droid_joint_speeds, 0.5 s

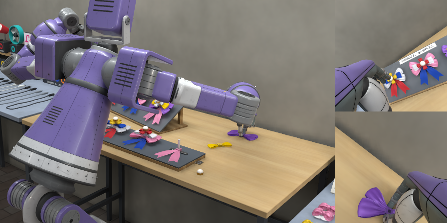R joints 98 48 -77 87 51 -55 43, 638 -233 15, 0 0 -100, 100 6 0, 5, tips 15 31 124, 16 60 126, 6 44 73, -10 40 65. L joints 27 72 43 129 80 -99 26, 387 381 249, 0 0 -100, -100 0 0, 96, tips 15 12 123, 21 -106 124, 4 -106 125, -13 -107 122. Torso joints 367. Base. Camera -947 -1074 690, 75 58 -32, 62 -78 3

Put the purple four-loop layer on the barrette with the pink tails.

[0.07, 0.28, -0.01, 0.38, 0.05, -0.12, 0.10, 0.97, 0.000, 0.000, 0.000, 0.000, 0.000, 0.000, 0.000, 0.000, 0.000, 0.000, 0.000, 0.000, 0.00, 0.00, 0.00, 0.00, 0.00, 0.00, 0.00, 0.00, 0.000, 0.000, 0.000, 0.000, 0.000, 0.000, 0.000, 0.000, 0.000, 0.000, 0.000, 0.000, -0.001, 0.000, 0.000, 0.000]
